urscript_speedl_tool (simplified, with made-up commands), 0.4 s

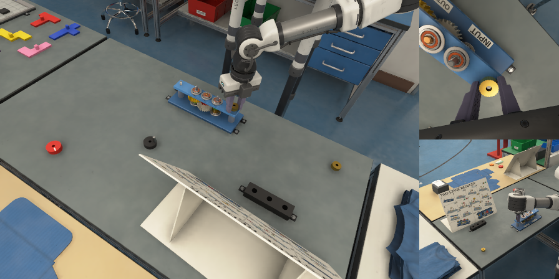R 127 585 590, -1 100 0, 92 1 40, 27. Base. Camera 662, 7 79 61, 100 -9 0

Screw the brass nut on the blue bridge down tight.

speedl(in_tool([0.001, -0.002, 0.000, -0.01, 0.00, 0.53]), a=5)
rq_move(255)
set_base([0.000, 0.000, 0.000])
